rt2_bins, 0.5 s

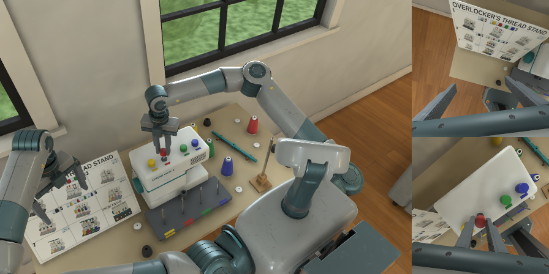R 581 107 307, 0 -1 -100, -70 -71 0, 28. L 482 480 398, 0 0 -100, 41 -91 0, 128. Base. Camera -146 424 1204, 56 -40 -72, -56 -83 3

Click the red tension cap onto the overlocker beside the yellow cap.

0 128 128 103 128 128 128 255 128 128 128 128 128 128 0 128 128 128
